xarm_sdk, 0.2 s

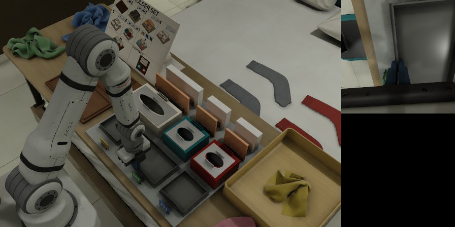R 393 26 29, 0 0 -100, 100 2 0, 3. Camera 32 -579 1145, 43 49 -76, 76 -66 0
arm.set_servo_cartesian([393.1, 26.2, 29.3, -179.8, 0.2, 90.9])
arm.set_gripper_position(24)

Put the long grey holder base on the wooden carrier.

arm.set_servo_cartesian([392.8, 27.2, 45.0, -179.8, 0.2, 90.9])
arm.set_gripper_position(0)
